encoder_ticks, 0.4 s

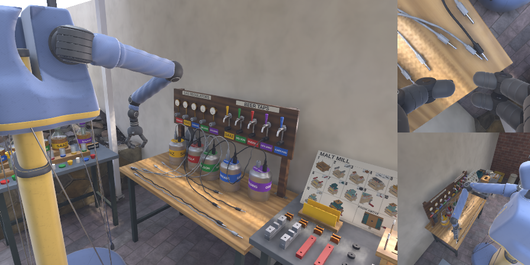R joints 79 -9 -122 93 -58 -16 49, 529 246 165, 6 4 -100, -79 62 -3, 22, tips 0 -23 158, 15 22 160, -15 21 160. Torso joints 937. Base. Camera -210 -1355 845, 61 73 -31, 77 -63 2
2949,1951,655,3105,1384,1865,2603,22,0,-23,158,15,22,160,-15,21,160,937,0,0,2048

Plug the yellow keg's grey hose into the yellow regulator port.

2929,1975,612,3116,1502,1837,2215,22,0,-24,159,15,21,160,-15,21,160,938,0,0,2048
